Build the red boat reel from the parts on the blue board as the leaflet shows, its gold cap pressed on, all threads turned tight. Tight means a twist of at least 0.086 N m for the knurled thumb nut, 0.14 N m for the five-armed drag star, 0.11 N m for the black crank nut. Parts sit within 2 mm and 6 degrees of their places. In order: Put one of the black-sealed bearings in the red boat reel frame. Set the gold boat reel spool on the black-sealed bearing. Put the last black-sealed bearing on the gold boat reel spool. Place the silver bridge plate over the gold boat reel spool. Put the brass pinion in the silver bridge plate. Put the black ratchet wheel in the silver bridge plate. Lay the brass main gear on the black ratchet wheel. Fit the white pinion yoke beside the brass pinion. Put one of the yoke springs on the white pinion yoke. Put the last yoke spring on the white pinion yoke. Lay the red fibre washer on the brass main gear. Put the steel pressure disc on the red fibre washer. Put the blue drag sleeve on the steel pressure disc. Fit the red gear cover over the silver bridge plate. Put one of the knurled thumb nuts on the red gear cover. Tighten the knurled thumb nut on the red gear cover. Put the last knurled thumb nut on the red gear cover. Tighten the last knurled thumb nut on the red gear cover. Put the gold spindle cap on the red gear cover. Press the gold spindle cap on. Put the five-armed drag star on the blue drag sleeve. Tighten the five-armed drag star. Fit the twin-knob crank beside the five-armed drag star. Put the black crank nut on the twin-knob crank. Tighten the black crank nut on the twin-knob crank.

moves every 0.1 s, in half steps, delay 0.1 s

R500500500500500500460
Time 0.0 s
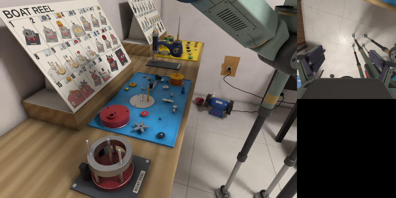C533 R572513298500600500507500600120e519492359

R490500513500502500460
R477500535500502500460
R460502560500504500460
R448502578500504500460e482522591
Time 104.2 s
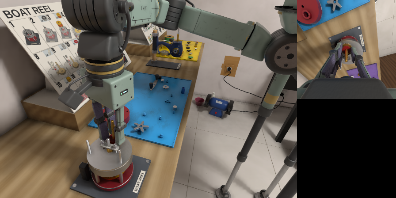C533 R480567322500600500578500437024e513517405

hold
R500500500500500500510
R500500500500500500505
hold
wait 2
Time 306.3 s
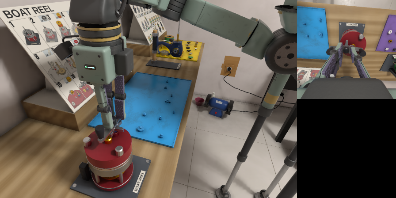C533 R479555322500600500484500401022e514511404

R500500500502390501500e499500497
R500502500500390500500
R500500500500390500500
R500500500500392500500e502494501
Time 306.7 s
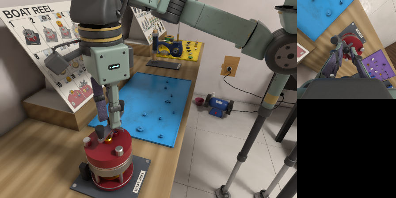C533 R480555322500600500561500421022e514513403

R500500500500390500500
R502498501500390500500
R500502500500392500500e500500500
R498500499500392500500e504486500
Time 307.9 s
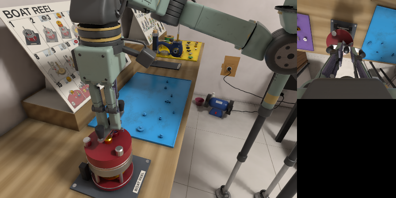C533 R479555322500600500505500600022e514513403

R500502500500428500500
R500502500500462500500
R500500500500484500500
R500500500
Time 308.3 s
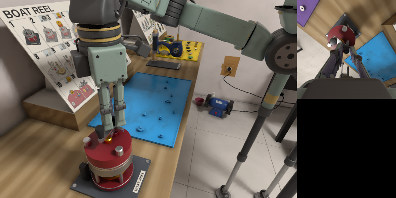C533 R479555322500600500452500588022e513515403

hold
R499500502500500500478
hold
hold
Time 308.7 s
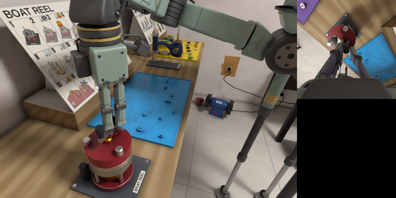C533 R479555322500600500450500586020e513515403

R500500500
hold
hold
R500500500500508500500
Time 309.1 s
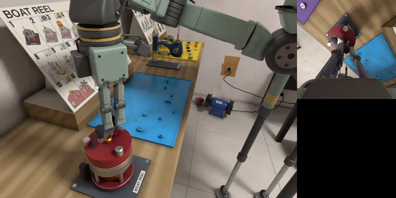C533 R479555322500600500450500586016e513515403

R500500500500546500500
R502500501500586500500
R502500501500606500500
R502500501500610500500e511468502
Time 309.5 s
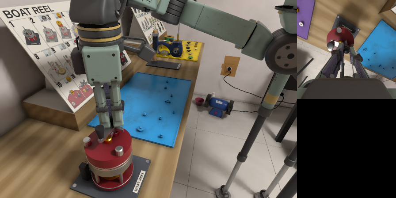C533 R479555322500600500502500600016e514512404

R502500501500610500500
R502500501500610500500
R500500500500610500500
R500500500500608500500
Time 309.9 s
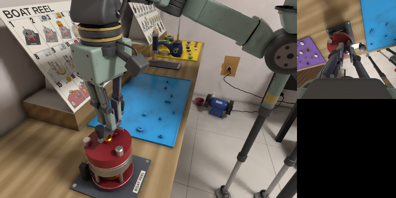C533 R480555322500600500567500574016e516507404

R500500500500612500500e505486499
R500500500500612500500e500498500
R500500500500612500500e500498500
R501500498500608500500e498504499
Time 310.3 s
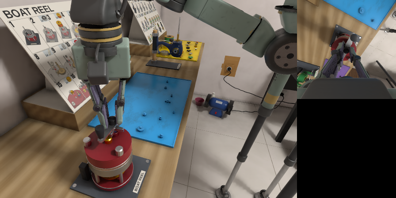C533 R480555322500600500600500500016e517503404

R500500500500610500500
R500500500500612500500e502498501
R500500500500612500500e499504502
R500500500500610500500e500500500
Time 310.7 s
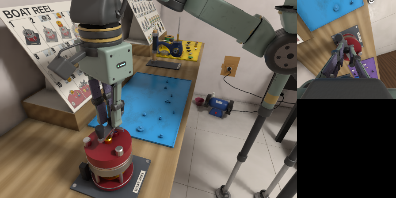C533 R480555322500600500568500427016e517503403

R500500500500610500500e498504499
R500500500500610500500
R500500500500610500500e500500500
R500500500500610500500e497506501
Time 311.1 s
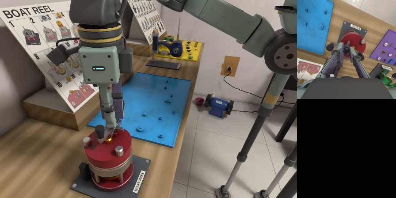C533 R480555322500600500483500401016e517503403

R500500500500612500500e500500500
R500500500500612500500e499504502
R500500500500610500500
R500500500500612500500
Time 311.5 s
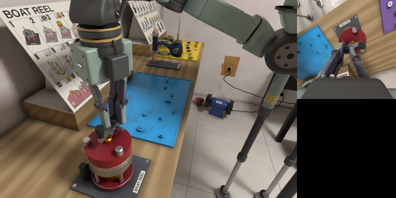C533 R479555322500600500422500438016e517503403

R500500500500610500500e511474497
R499500502500606500500e507486500
R500500500500566500500
hold
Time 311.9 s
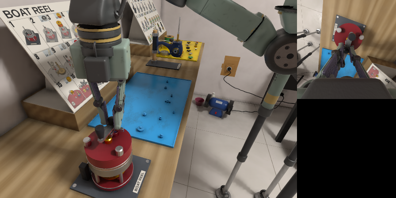C533 R479555322500600500400500509016e519499403

R500500500
R500500500500500500500
R500500500500500500510
R500500500500500500506
hold
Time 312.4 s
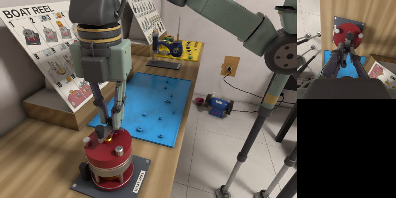C533 R479555322500600500401500513016e519499403

hold
R500500500500492500500
R500500500500456500500e492518502
R500500500500414500500
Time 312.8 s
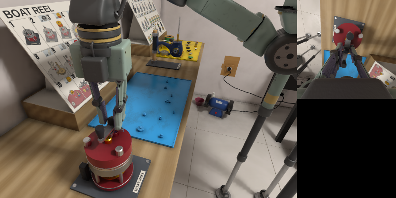C533 R479555322500600500401500511022e519499403

R500500500500396500500
R500500500500394500500
R501500498500392500500
R500500500500390500500
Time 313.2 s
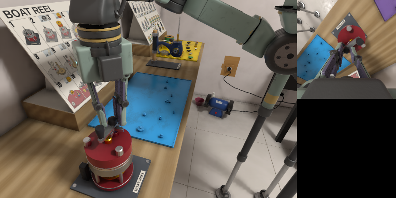C533 R479555322500600500417500444022e517505403

R501500498500392500500
R500500500500390500500e489530498
R500500500500392500500
R500502500500392500500
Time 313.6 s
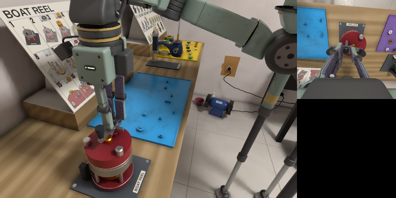C533 R480555322500600500484500401022e514511403

R502500501500392500500e502496501
R502500501500390500500
R502498501500392500500
R500502500500392500500e502494501
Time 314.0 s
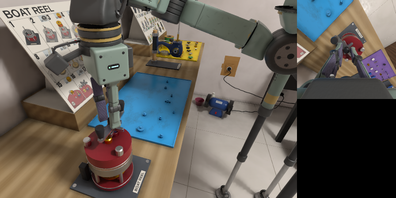C533 R480555322500600500561500421022e514512403

R498500499500392500500
R500498500500394500500
R500500500500392500500e501500503
R499502502500388500500e505488503
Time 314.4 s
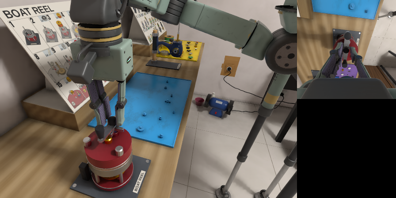C533 R480555322500600500599500488022e513513403

R499498502500392500500
R500500500500394500500e497510501
R500500500500392500500e502494501
R500500500500392500500
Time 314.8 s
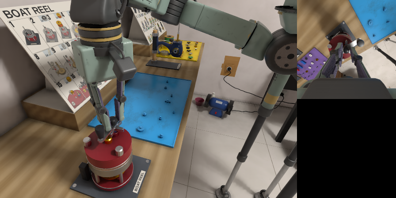C533 R480555322500600500576500565022e514513403

R500500500500390500500
R498502499500390500500e502494501
R498500499500392500500
R500498500500398500500e500500500
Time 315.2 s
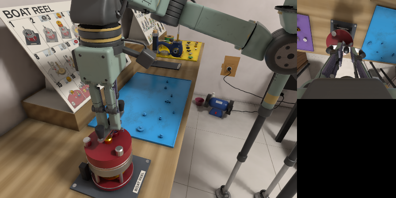C533 R479555322500600500495500600022e514513403

R500502500500426500500
R500500500500460500500
R500498500500484500500
hold
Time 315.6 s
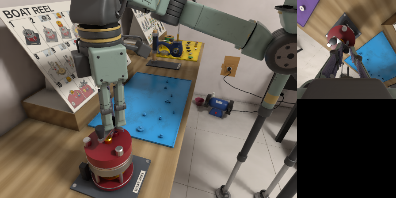C533 R479555322500600500452500588022e513514403

hold
R500500500500500500478
hold
hold
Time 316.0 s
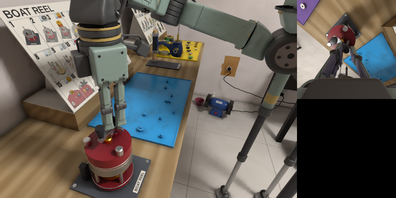C533 R479555322500600500450500587021e513514403

hold
hold
hold
R500500500500508500500
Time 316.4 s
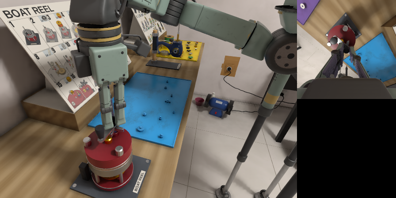C533 R479555322500600500450500587016e513514403

R500500500500546500500
R500500500500588500500
R500500500500608500500
R500500500500610500500
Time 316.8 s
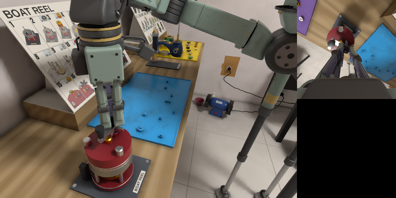C533 R479555322500600500482500598016e514512404

R500500500500612500500
R500500500500610500500
R500500500500612500500
R500500500500612500500
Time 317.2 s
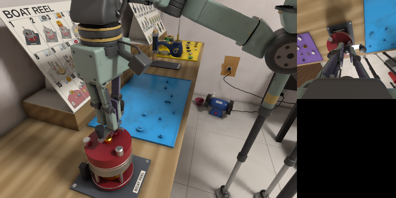C533 R480555322500600500559500581016e516506404

R500500500500610500500e504490500
R500500500500612500500e500500500
R500500500500610500500e500500500
R500500500500608500500e498504499
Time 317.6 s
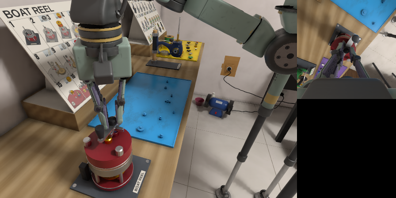C533 R480555322500600500600500510016e517503404

R500500500500610500500
R500500500500610500500e500498500
R500500500500612500500e497506501
R500500500500610500500e500500500
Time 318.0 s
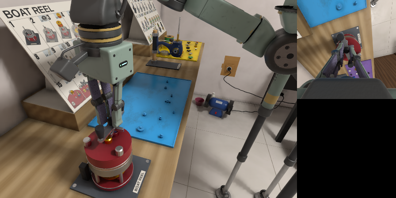C533 R480555322500600500575500434016e517503403

R500500500500612500500e498504499
R500500500500612500500
R500500500500612500500e502498501
R500500500500610500500e499504502
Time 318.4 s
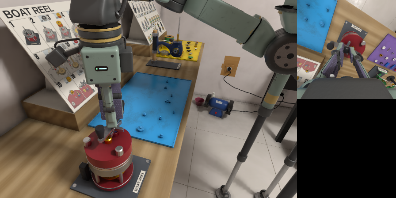C533 R480555322500600500492500400016e517503403

R500500500500612500500e500500500
R500500500500612500500e499504502
R500500500500610500500
R500500500500612500500e507482500
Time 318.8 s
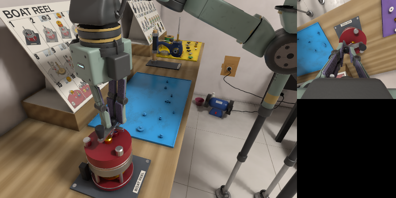C533 R479555322500600500428500430016e517503403

R500500500500610500500
R500500500500604500500e508482498
R500500500500566500500
hold
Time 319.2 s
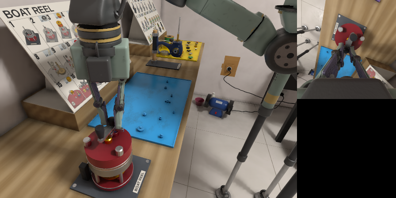C533 R479555322500600500400500503016e519499403

R500500500500504500500
hold
hold
R500500500500500500510
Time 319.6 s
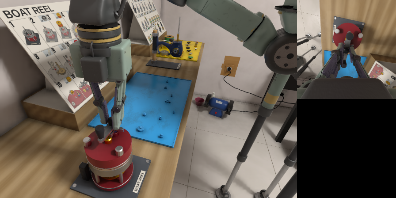C533 R479555322500600500401500514016e519499403

R500500500500500500506
hold
hold
R500500500500492500500
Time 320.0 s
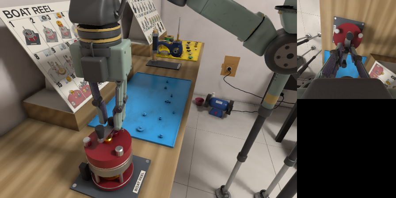C533 R479555322500600500401500514022e519499403

R500500500500454500500e492520502
R500500500500414500500
R500500500500394500500
R500500500500392500500
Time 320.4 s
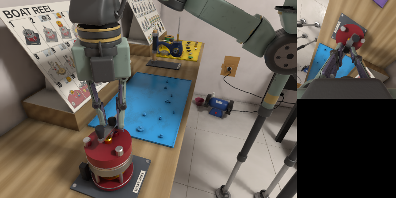C533 R479555322500600500404500472022e518502403

R501500498500392500500
R500500500500390500500
R501500498500392500500
R500502500500394500500
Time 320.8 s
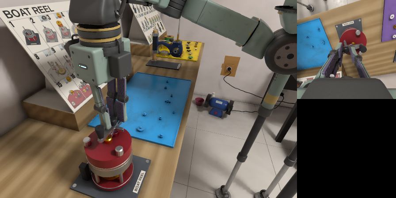C533 R479555322500600500455500411022e515508403

R500500500500392500500e489530498
R502500501500392500500
R503500499500392500500e502496501
R500500500499392502500
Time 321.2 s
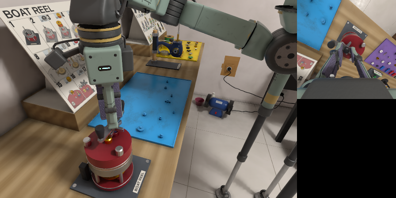C533 R480555322501600500534500406022e513514403

R499498502499392502500
R499502502500390500500e502494501
R500502500500392500500
R502498501502390501500
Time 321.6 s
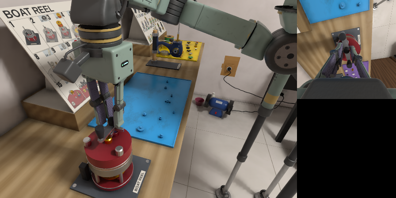C533 R480555322500600500595500469022e514512404

R500500500500392500500e499498497
R498500499500392500500e504486500
R500498500500390500500
R500500500500392500500e497510498
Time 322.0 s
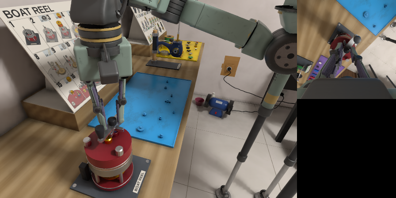C533 R480555322500600500592500539022e514512404

R499502502500392500500e502494501
R499500502500390500500
R500498500500390500500
R498502499500392500500e501494498
